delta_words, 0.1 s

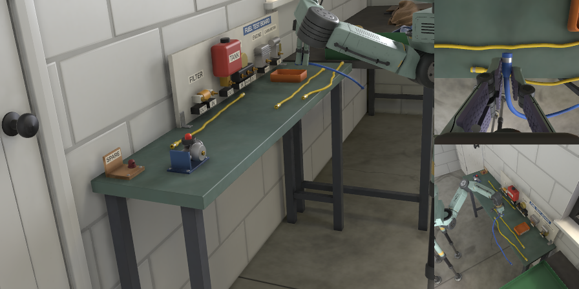R 267 437 1957, -14 99 6, 46 1 89, 12. Base. Camera 1361, -3 35 94, 100 9 0

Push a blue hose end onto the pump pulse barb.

R left 57 down 6 away 31 tipaway 1 tipleft 1 close 12 B500500500
